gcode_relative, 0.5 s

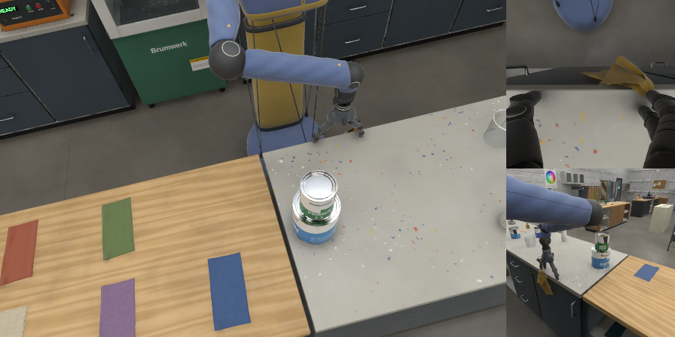R 637 71 13, 0 -1 -100, 7 100 -1, 152, tips 0 -96 172, 15 101 170, -15 96 172. Camera 1514 -382 1210, -56 5 -83, 22 97 -9

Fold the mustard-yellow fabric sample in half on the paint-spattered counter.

G91 G1 X15.6 Y-0.1 Z-1.6
M100 (thumb) 0.0 -10.8 -3.9
M100 (index) 0.0 8.0 -3.7
M100 (middle) 0.0 8.6 -3.8
